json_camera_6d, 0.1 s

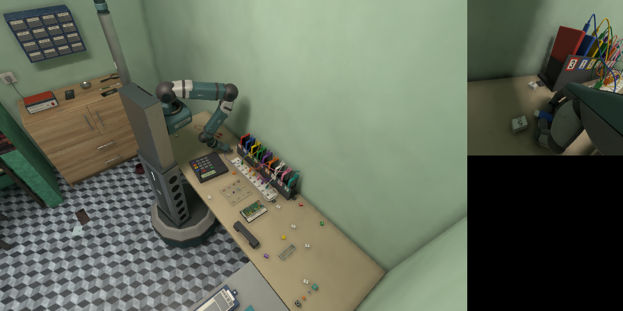R -55 -33 1755, 11 35 93, 95 22 -20, 5, tips 18 33 105, 18 62 107, 7 44 66. Base. Camera 1249, 1 -69 -73
{"arm": {"position": [-0.055, -0.033, 1.755], "rotation": [0.275, -0.909, 0.312, 0.955, 0.220, -0.200], "gripper": 0.005, "thumb": [0.018, 0.033, 0.105], "index": [0.018, 0.062, 0.107], "middle": [0.007, 0.044, 0.066]}, "base": [0.000, 0.000, 0.000]}

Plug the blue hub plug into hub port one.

{"arm": {"position": [-0.047, -0.033, 1.756], "rotation": [0.360, -0.919, 0.159, 0.909, 0.308, -0.279], "gripper": 0.004, "thumb": [0.018, 0.034, 0.105], "index": [0.018, 0.061, 0.107], "middle": [0.007, 0.044, 0.069]}, "base": [0.000, 0.000, 0.000]}
